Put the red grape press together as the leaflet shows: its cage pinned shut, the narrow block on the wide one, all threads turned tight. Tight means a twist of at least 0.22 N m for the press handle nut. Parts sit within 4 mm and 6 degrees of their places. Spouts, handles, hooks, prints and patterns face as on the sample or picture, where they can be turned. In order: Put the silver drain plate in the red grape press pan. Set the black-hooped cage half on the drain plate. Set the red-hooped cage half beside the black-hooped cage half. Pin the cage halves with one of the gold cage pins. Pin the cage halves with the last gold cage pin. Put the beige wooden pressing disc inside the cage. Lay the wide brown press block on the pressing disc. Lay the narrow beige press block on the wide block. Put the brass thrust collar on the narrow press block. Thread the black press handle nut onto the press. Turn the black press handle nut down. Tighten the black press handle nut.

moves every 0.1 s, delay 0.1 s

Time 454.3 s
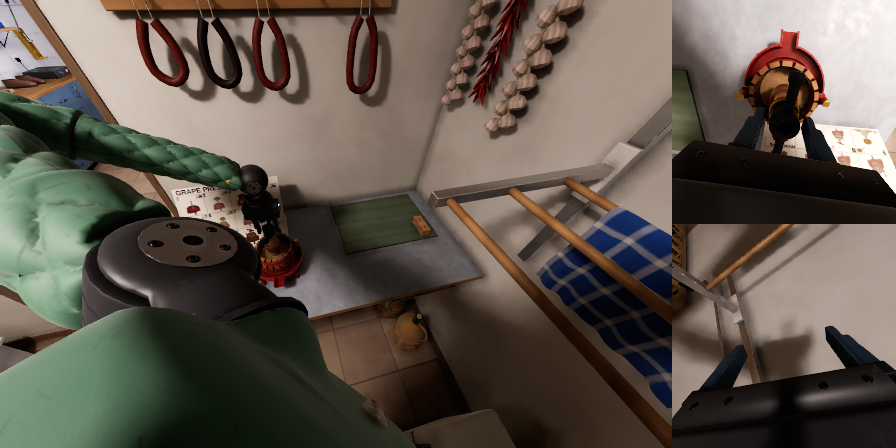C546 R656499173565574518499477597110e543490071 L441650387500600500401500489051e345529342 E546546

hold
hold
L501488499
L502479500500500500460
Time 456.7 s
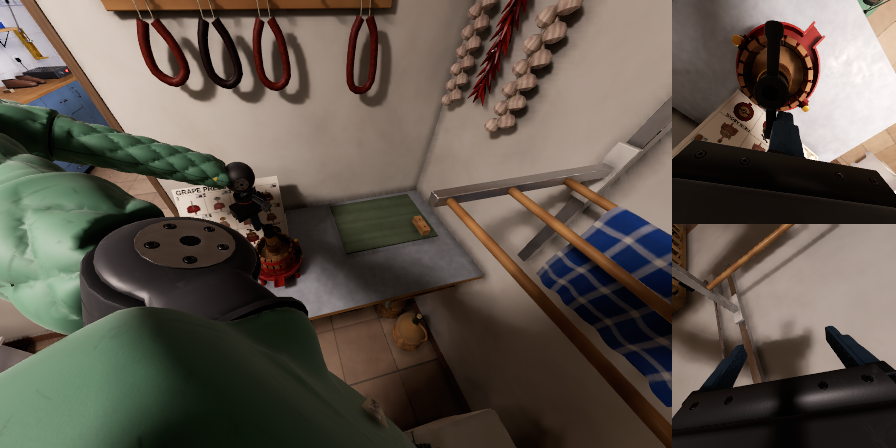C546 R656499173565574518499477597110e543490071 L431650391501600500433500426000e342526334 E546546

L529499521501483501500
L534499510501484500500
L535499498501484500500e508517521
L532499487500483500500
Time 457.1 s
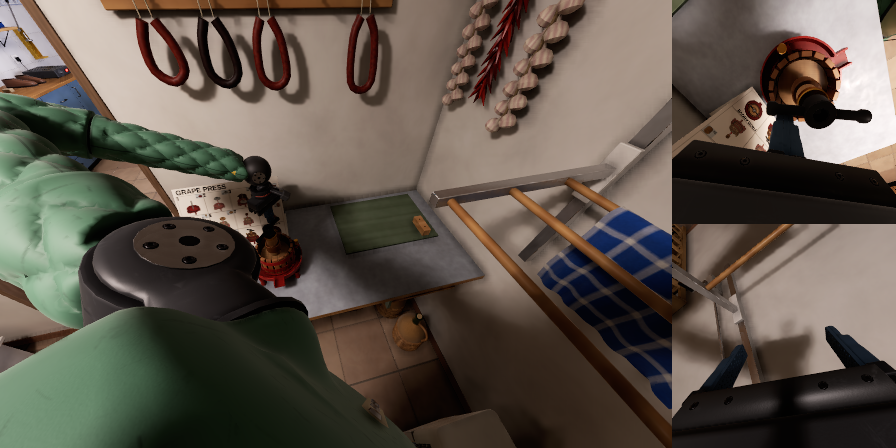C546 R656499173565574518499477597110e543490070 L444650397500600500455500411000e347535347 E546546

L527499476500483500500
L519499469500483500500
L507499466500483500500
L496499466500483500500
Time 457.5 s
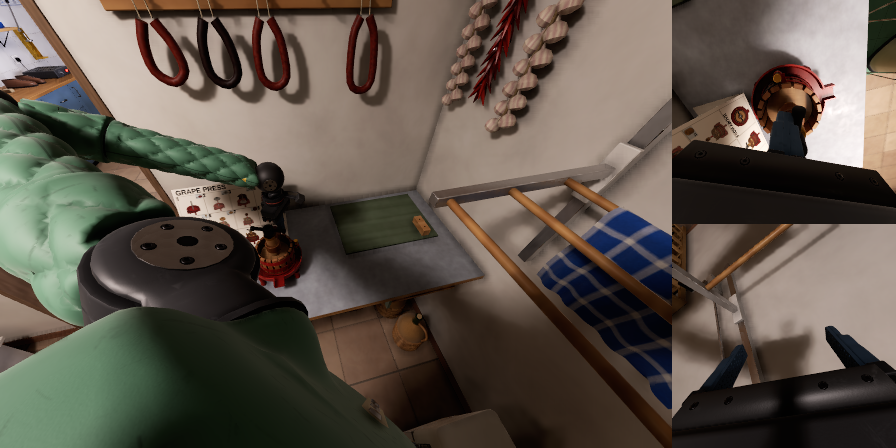C546 R656499173565574518499477597110e543491070 L452650388500600500475500403000e349537350 E546546

L485499468500483499500e487491475
L476499474500483500500
L469499484500483500500
L467499494500484500500
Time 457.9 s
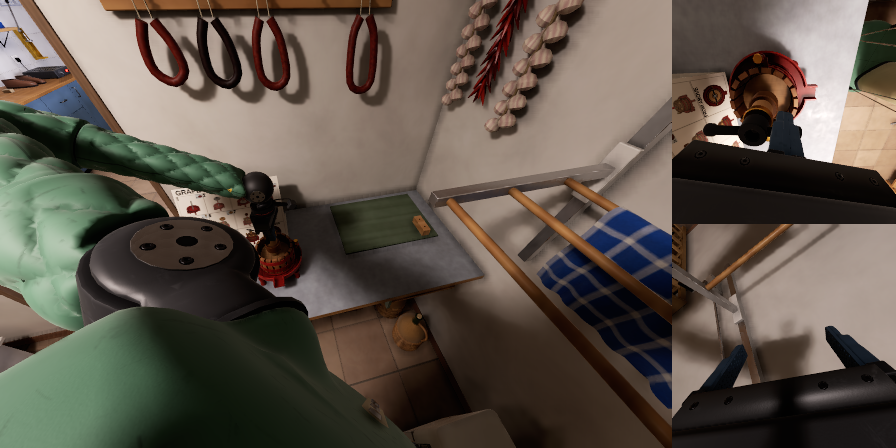C546 R656499173565574518499477597110e543490071 L445650377500600500500500400000e344533342 E546546

L467499506500484500500
L471499517500483500500e492494480
L480499527500483500500e496502492
L489500532500483500500e501507504
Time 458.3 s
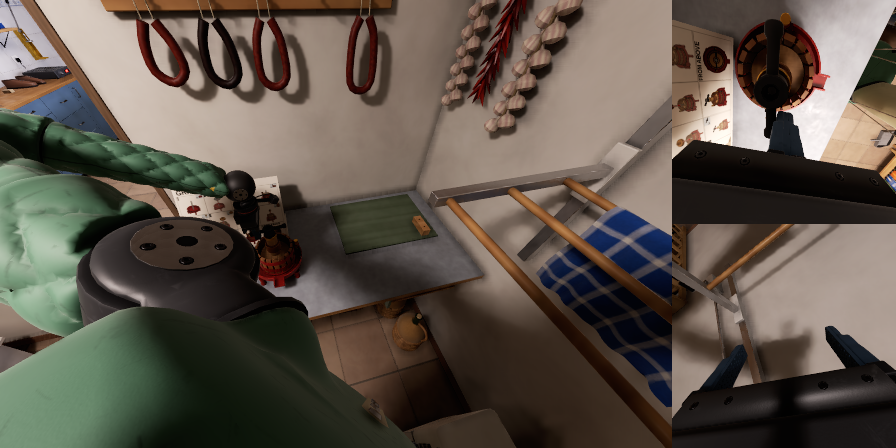C546 R656499173565574518499477597110e543491071 L432651381500600500525500403000e340528332 E546546

L501500535500483501500e505512516
L512500533500483501500
L522499527501484500500
L529499519501484500500
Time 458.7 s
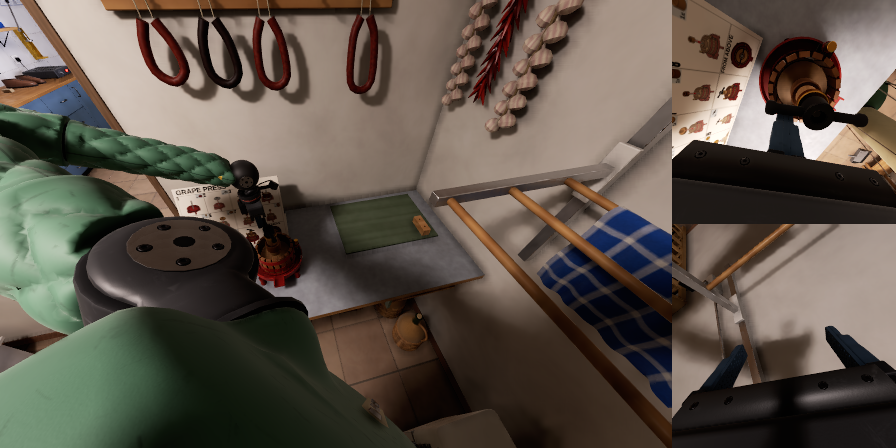C546 R656498173565574518499477597110e543490071 L434651395500600499548499412000e342532336 E546546

L534499507500483500500
L535499496500483500500
L532499485501483500500e507513516
L526499476501483500500
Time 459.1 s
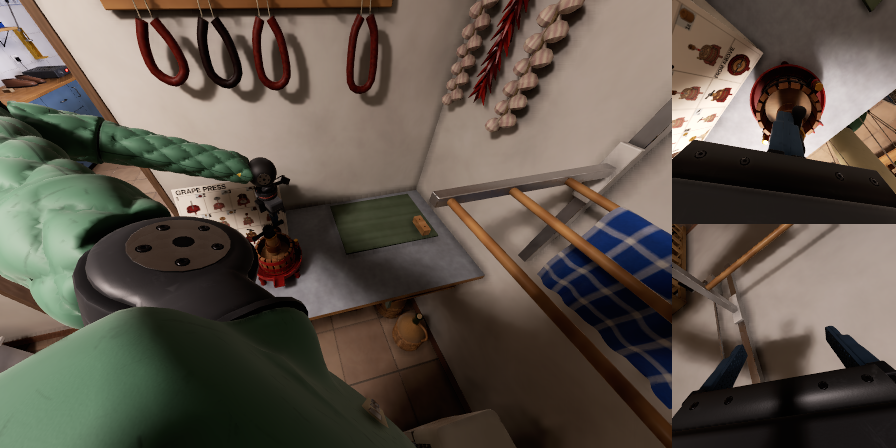C546 R656499173565574518499477597110e543490071 L447651396500600499568500426000e346537347 E546546

L516499468500483500500
L505499465500483500500
L493499465500483500500
L484499469500483500500
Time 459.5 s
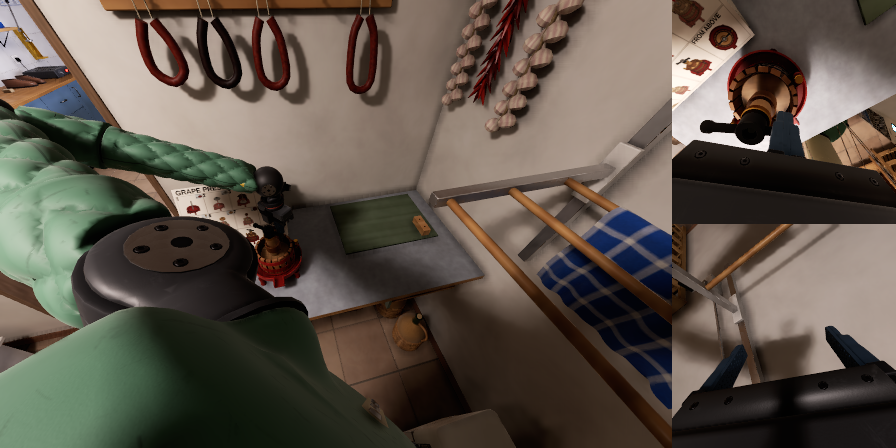C546 R656499173565574518499477597110e543490070 L452651384500600500584500445000e347539348 E546546

L474499476500483500500e485487469
L469499486500484500500e483487465
L467499497500484500500e485488467
L468499508499483500500e490492474
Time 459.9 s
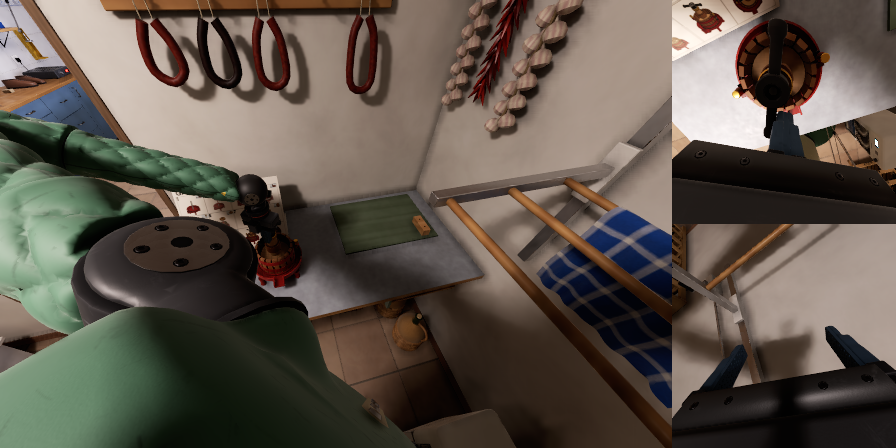C546 R656499173565574518499477597110e543490071 L441651376500600501594500467000e341534337 E546546

L473499519499483500500
L480500528500483500500
L492499532500484501500
L502500533500484501500
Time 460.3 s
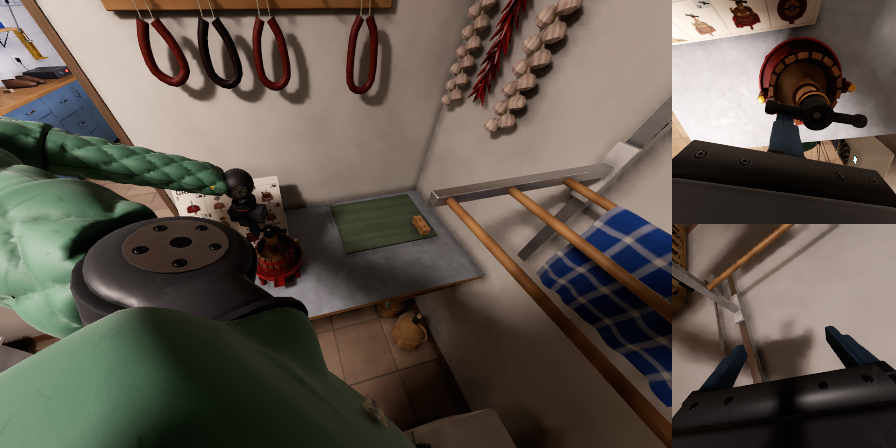C546 R656498173565574518499477597110e543490071 L431651385501600500600499492000e339532330 E546546

L510500529500486500500
L514498523501487500500e507514518
L512493513501490501500
L508488505501492500540
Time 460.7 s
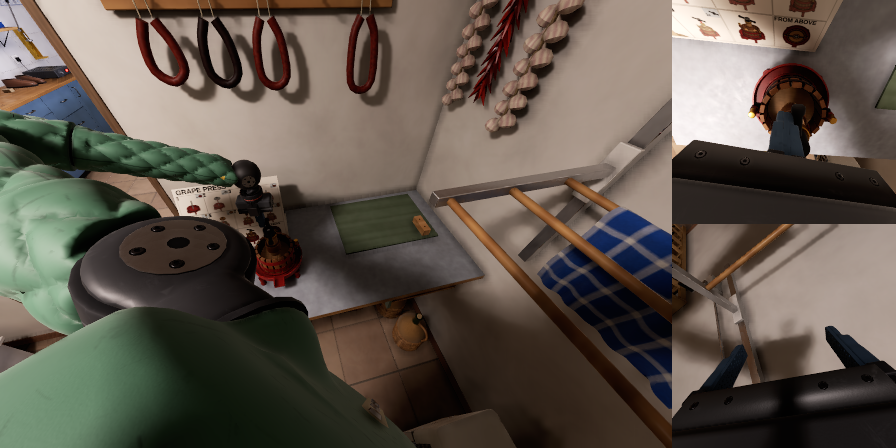C546 R656498173565574518499477597110e543490071 L434651396500600500599500512000e341536336 E546546

L504482499500491500540
L503480493500491500540
L508485484500491500540
L514493478500492500533e498501497
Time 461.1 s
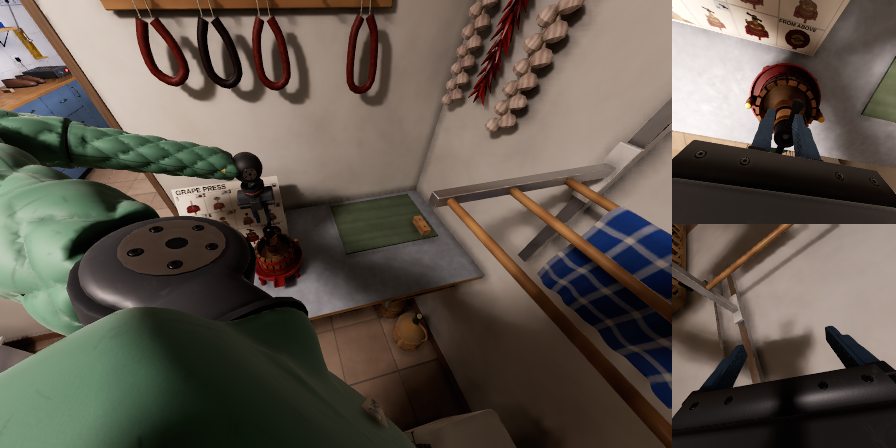C546 R656499173565574518499477597110e543490071 L436645395500600500597500524036e341536336 E546546

L515498479500493500500e500503501
L512499484500495500500e501502502
L507499491e499501500
Le500501500
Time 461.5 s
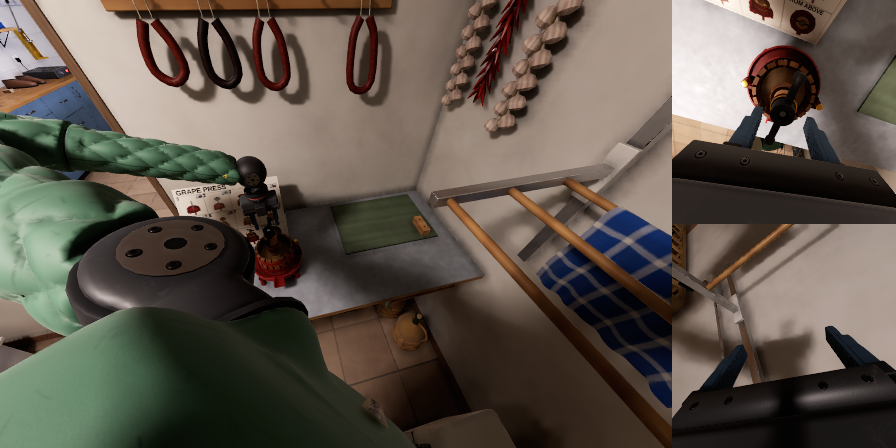C546 R656499173565574518499477597110e543490071 L441644388500600500594500533058e340537335 E546546

hold
hold
L501504498
L501510498
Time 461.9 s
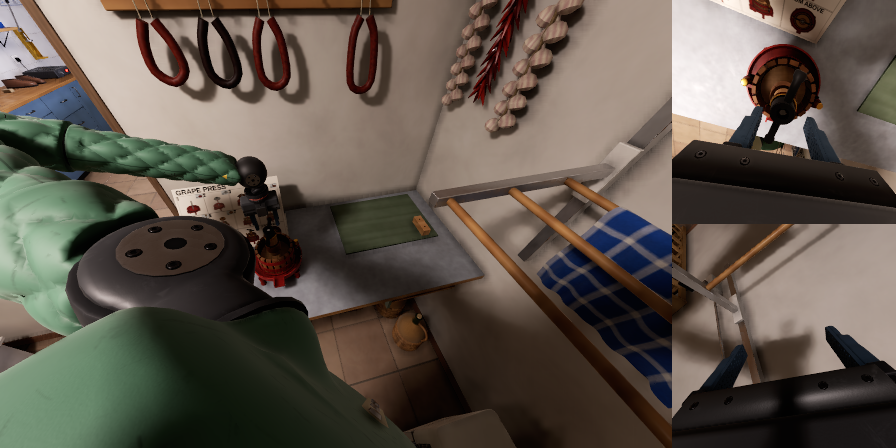C546 R656499173565574518499477597110e543490071 L441645387500600500594500533058e340537336 E546546

L501513499
L501514499
L501512499
L501509499
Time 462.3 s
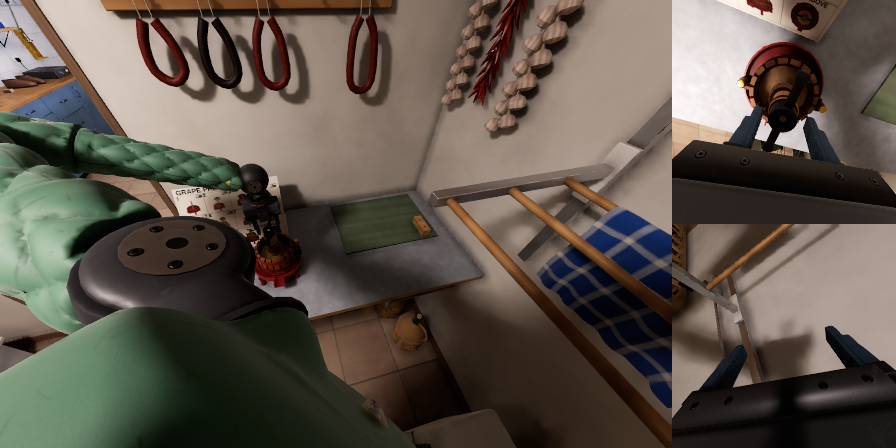C546 R656499173565574518499477597110e543490071 L441651387500600500595500533058e342537338 E546546

L500504499
hold
hold
L501499499500500500460
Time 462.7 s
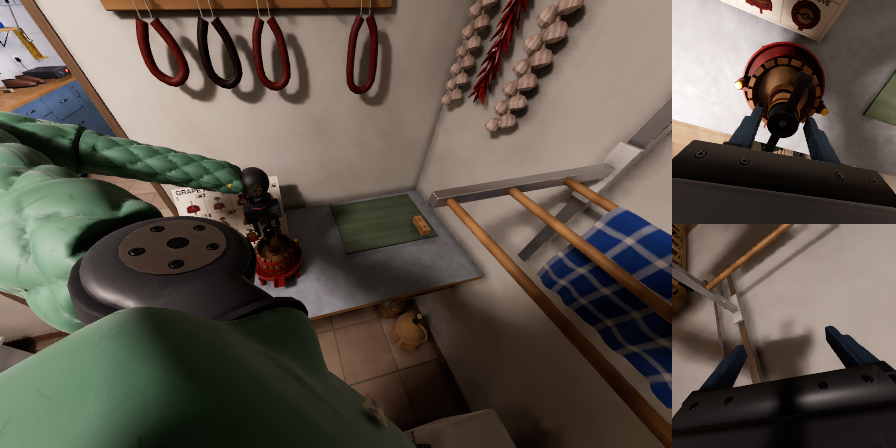C546 R656499173565574518499477597110e543490071 L441653387500600500594500533058e342538339 E546546

L501499499500500500460
L501499500500500500460
L500499500500500500460
L502499500500500500490
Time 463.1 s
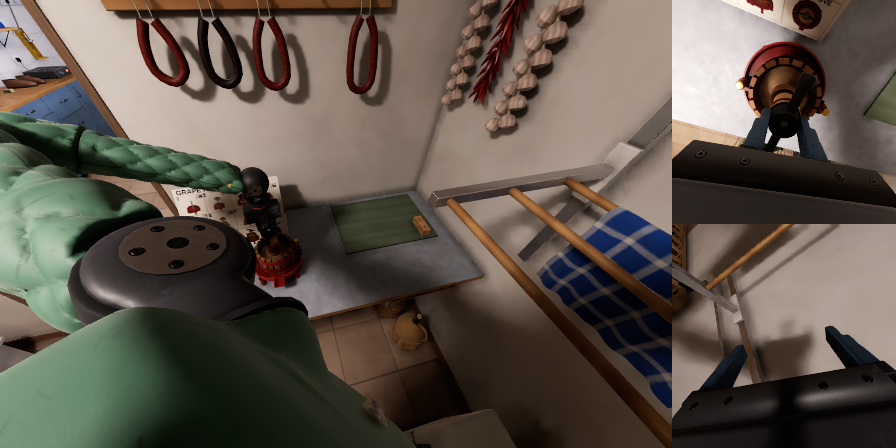C546 R656499173565574518499477597110e543490071 L441653387500600500594500533037e342538340 E546546

L502499500500500500490
L502499500501500500490
hold
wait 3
L502499500500522500500e500499501
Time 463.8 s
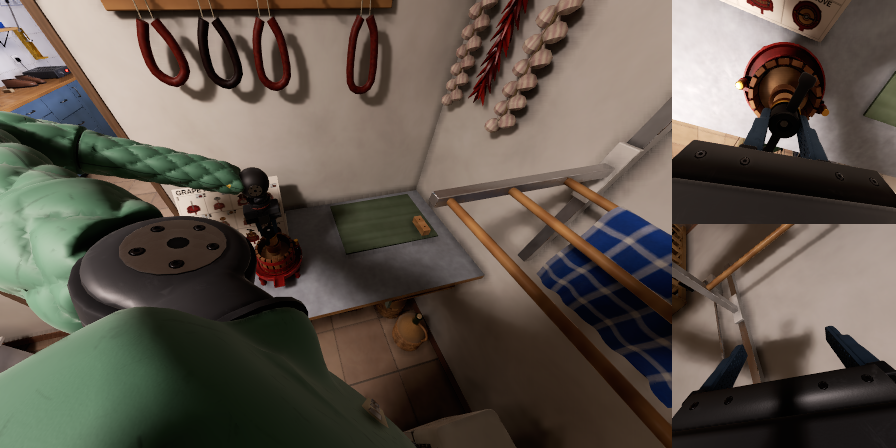C546 R656499173565574518499477597110e543490071 L441653387500600500594500533037e342538339 E546546

L502499500500544500500
L502499500500553500500e502495503
L502499500500555500500
L503499500500555500500e503496504
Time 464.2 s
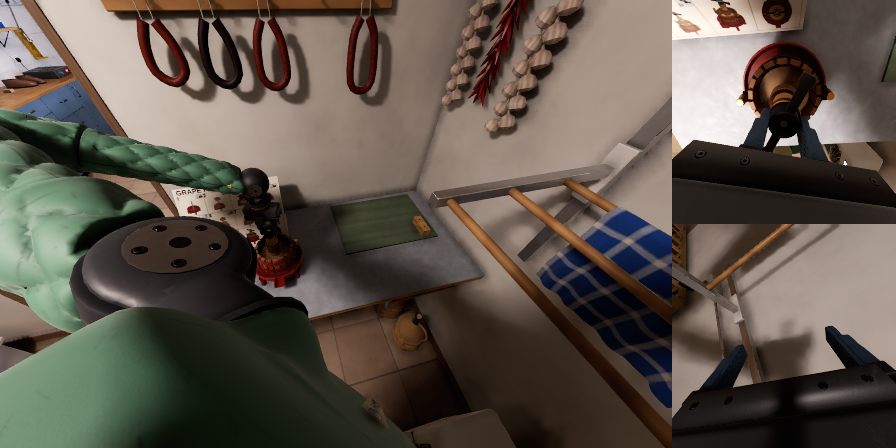C546 R656499173565574518499477597110e543491071 L441653387500600500597500475037e343536341 E546546

L503499500500553500500
L502498500500545500500
L502498499500535500500
L503498499500529500500e500498501
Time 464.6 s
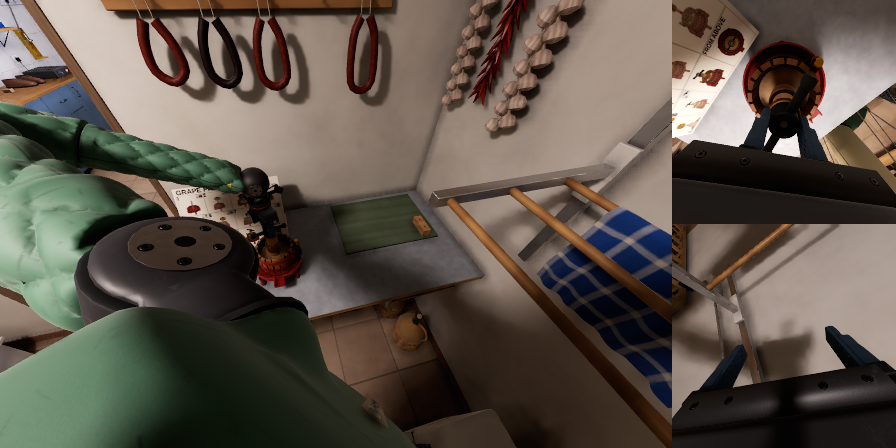C546 R656499173565574518499477597110e543490071 L441653387500600500563500422036e344534342 E546546

L503498499500529500500
L502498499500531500500
L501498499500529500500
L501498499500518500500
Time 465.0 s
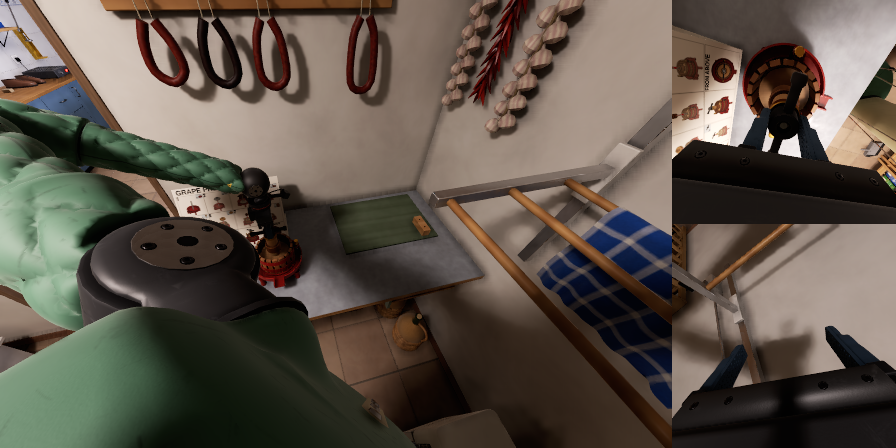C546 R656499173565574518499477597110e543491071 L441653387500600500526500403038e345532342 E546546

L501499499500507500500
hold
hold
L500499499500500500525
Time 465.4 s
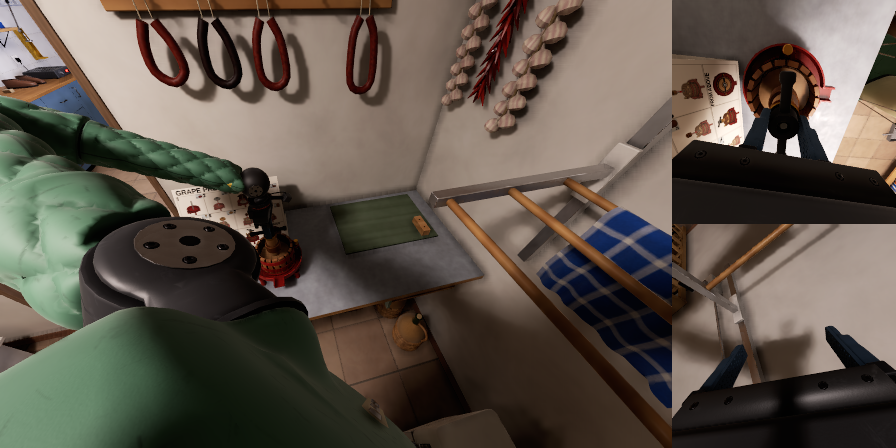C546 R656499173565574518499477597110e543491071 L441653387500600500510500401037e345532343 E546546

hold
hold
hold
L501493499e498503496
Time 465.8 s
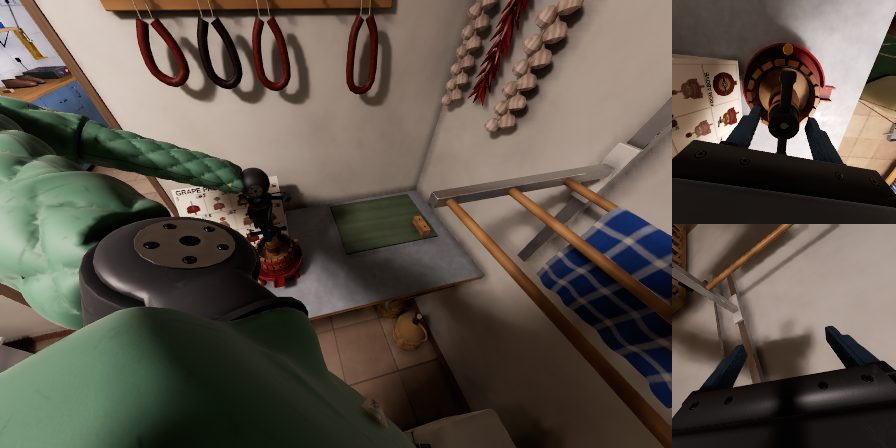C546 R656499173565574518499477597110e543490071 L441653387500600500510500401062e345532343 E546546

L501485499
L501473499500500500518
L501461499
L501455499e492492479
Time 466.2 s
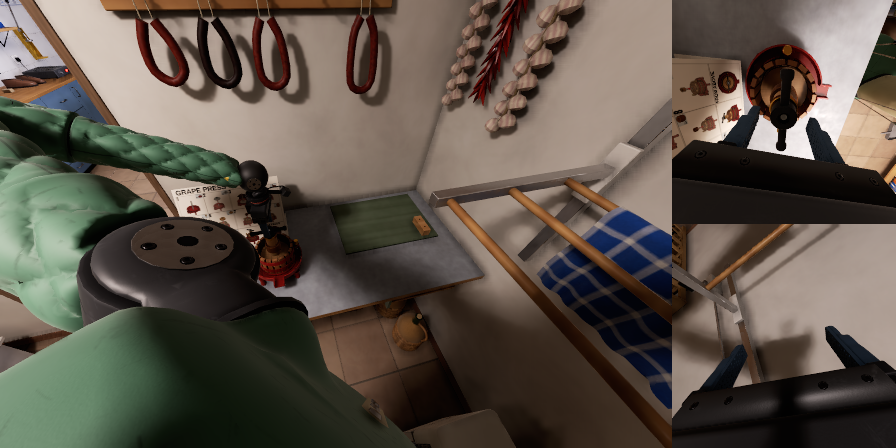C546 R656499173565574518499477597110e543490071 L442645387500600500510500401076e343531339 E546546

L501454498e491494478
L500461499e494495483
L500471499e496496488
L501483499
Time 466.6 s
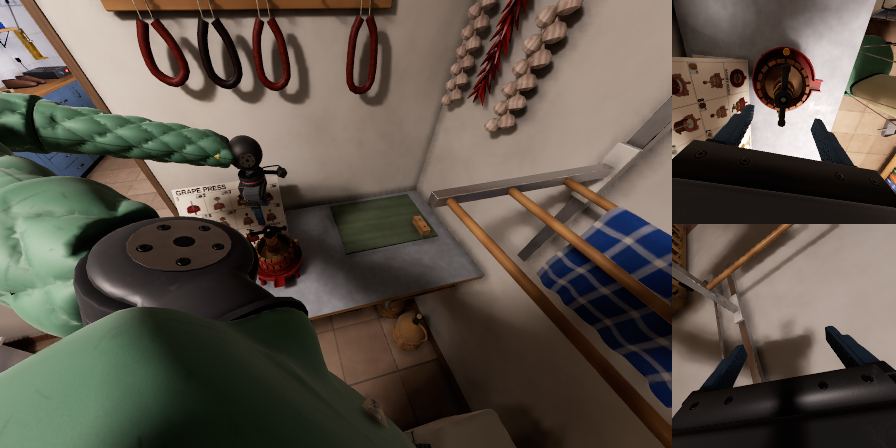C546 R656499173565574518499477597110e543491071 L441628387500600500510500401080e340528331 E546546

hold
hold
hold
L501499500
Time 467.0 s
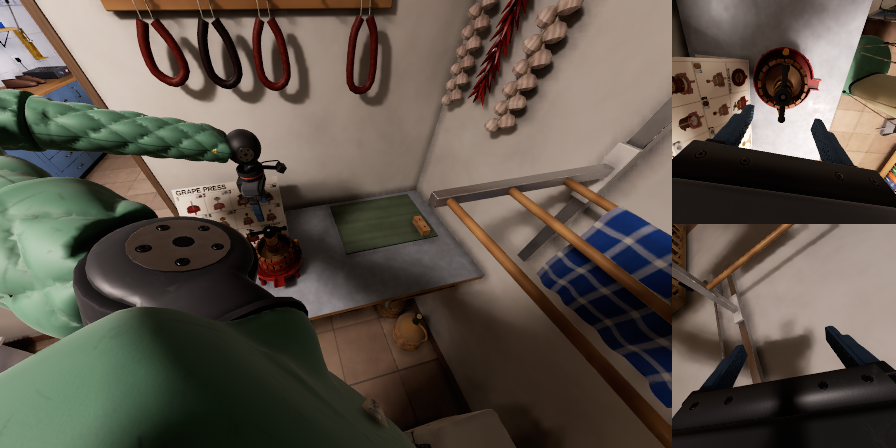C546 R656499173565574518499477597110e543490071 L442625387500600500510500401080e339527329 E546546

hold
hold
hold
hold
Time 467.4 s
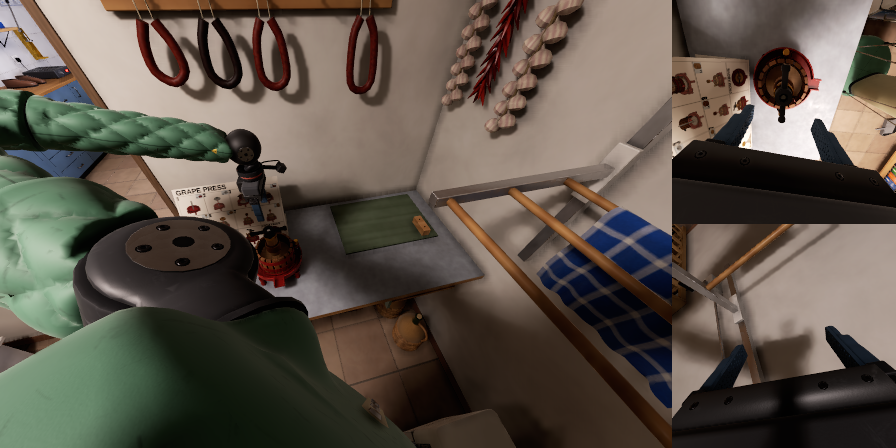C546 R656499173565574518499477597110e543490071 L442625387500600500510500401080e339527330 E546546

hold
hold
hold
hold
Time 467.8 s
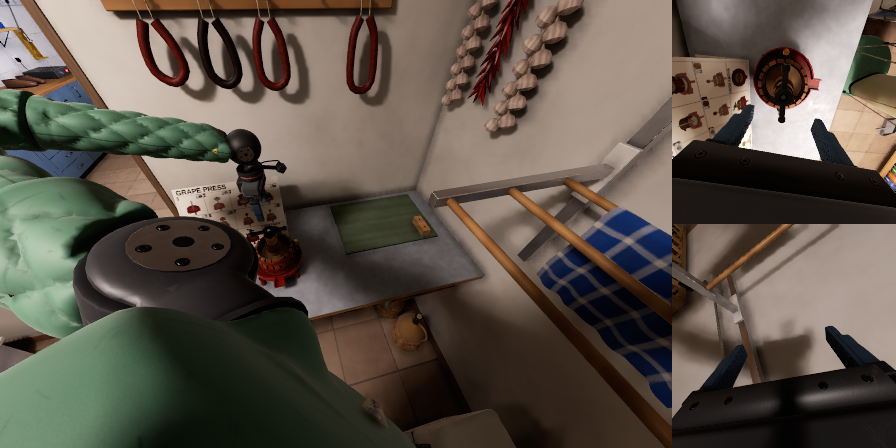C546 R656499173565574518499477597110e543490071 L442625387500600500510500401080e339527330 E546546

done
